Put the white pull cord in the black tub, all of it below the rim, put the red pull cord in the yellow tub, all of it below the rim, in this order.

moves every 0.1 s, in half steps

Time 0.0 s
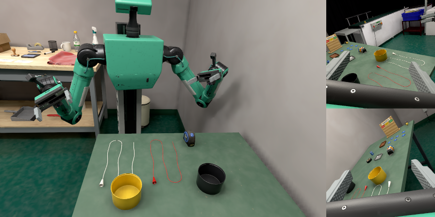C528 R410590396553507416422544455110e370658500 L549573453436507424432540561110e588641553

R500498502 L500498502
R498494502 L500494502
R498486502e500486500 L500486502e500486500
R500472502e502472502 L498472502e498474502
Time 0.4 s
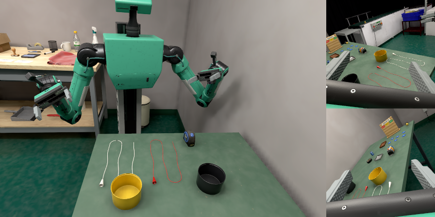C528 R410588396553508416422544455110e370657500 L549571453436508424432540561110e588639553

R500460502e502460502 L498460502e498460500
R500450502e499456494 L500450502e503454497
R498444502e497454487 L500444502e508448493
R498450502e498456491 L500450502e505454497
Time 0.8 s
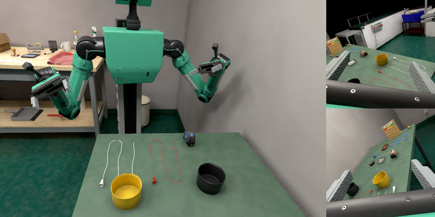C528 R410578396553508416422544455110e370648499 L549561453436508424432540561110e589630553

R498456502e500458498 L498454502e502458498
R500456502e502458500 L497456503e500458500
R500456502e502458500 L499456504e500458500
R500456502e500458500 L500458502e498458500
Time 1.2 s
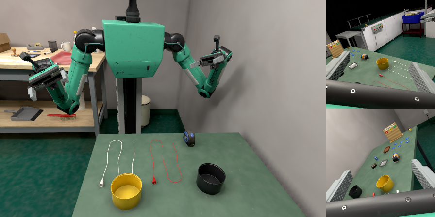C528 R410569396553508416422544455110e370639498 L549551453436508424432540561110e589621553

R498456502e500458500 L500456502e500458498
R498456502e500458500 L498456502e500458498
R500458502e502458500 L498456502e500458500
R499456504e500458500 L500454502e500456500
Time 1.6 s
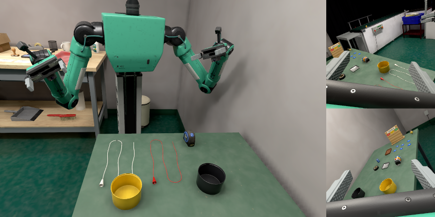C528 R410560396553508416422544455110e369630498 L549542453436507424432540561110e589612552

R499456504e500458500 L500456502e500458500
R498460502e501458504 L500462502e496462501
R498474502e505464513 L498474502e489470506
R500488502e504482511 Le493484505
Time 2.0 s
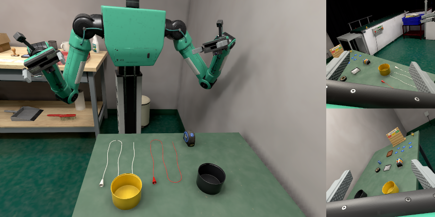C528 R410553396553508416422544455110e370621500 L549536453436508424432540561110e588604553

Re502496502 L499496504
hold
hold
L498496502
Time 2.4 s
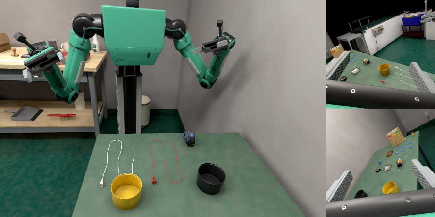C528 R410553396553508416422544455110e370621500 L549536453436508424432540561110e587603554

hold
L498498500
L495502493503500503500
R498498502 L491508484508502508500e495506476
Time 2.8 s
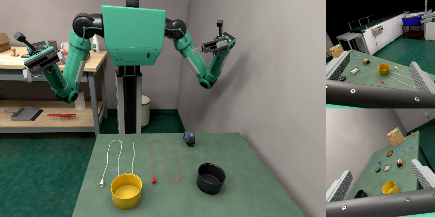C528 R410553397553508416422544455110e370621500 L549536452436508424431538562110e588603553

L486514472513504513500e490510463
L478518458519504516500e488510450
L470522448525504518500e490506443
L458526442529506519500e487506430
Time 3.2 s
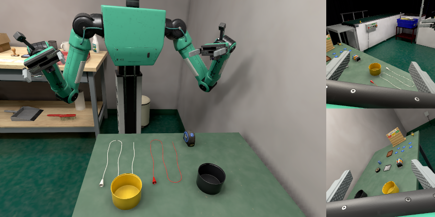C528 R410553396553508416422544455110e370621500 L544541442432511428430519569110e585605543

L445530433535508520500e483504418
L430532425539508519500e481498408
L417534422544508516500e479492401
L402536423546508512500e476486394
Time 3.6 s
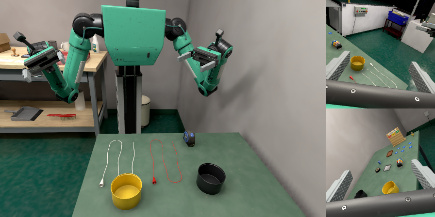C528 R410553396553508416422544455110e370621500 L528548426426522437434489574110e581605524

L388538424548506506500
L377538428549504501500
L371540437549500492500e468456384
L367542444548496486500e468446386
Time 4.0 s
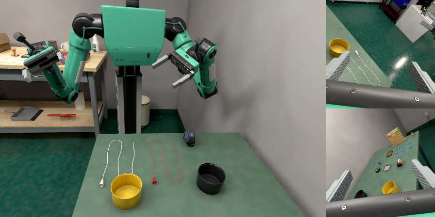C528 R410553396553508416422544455110e370621500 L502557411425544450435464567110e575598501

L371544451545492481500e465438388
L382546460540488476500e462430393
L393548466534482468500e462426402
L408546472526478465500e460422411
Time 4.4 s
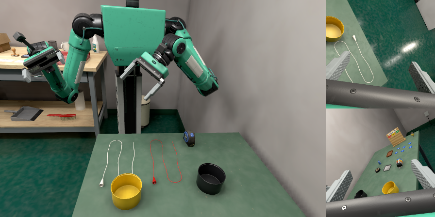C528 R410553396553508416422544455110e370621500 L478568402441569459422462549110e567585478

L428542474520476465500e460422422
L446538474512472466500e462422432
L462534475505472466500e463426443
L477526476501472469500e466430452
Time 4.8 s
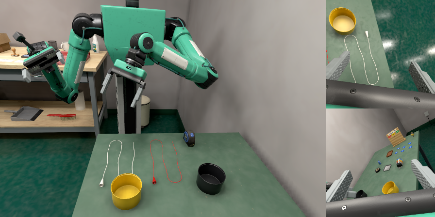C528 R409553396553508416422544455110e370621500 L467576396468584456406480529110e559568464

L486520479496474472500e470438461
L494514480493478476500e472448469
L500508484492482480500e477458476
L501502488493486486500e485468484
